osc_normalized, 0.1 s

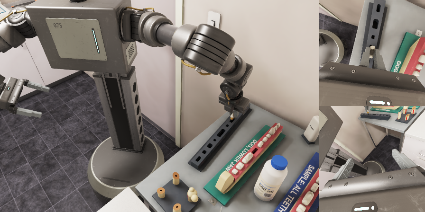R 355 -70 252, -32 79 -52, 95 28 -15, 110. L 118 636 74, -29 17 -94, 51 86 0, 13. Base. Camera 874 498 764, -72 -18 -66, -20 98 -5

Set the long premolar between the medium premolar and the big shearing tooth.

[0.000, 0.000, 0.000, 0.000, 0.000, 0.000, -1.00, 0.028, 0.012, 0.055, -0.007, -0.020, -0.155, 0.99, 0.000, 0.000, 0.000]
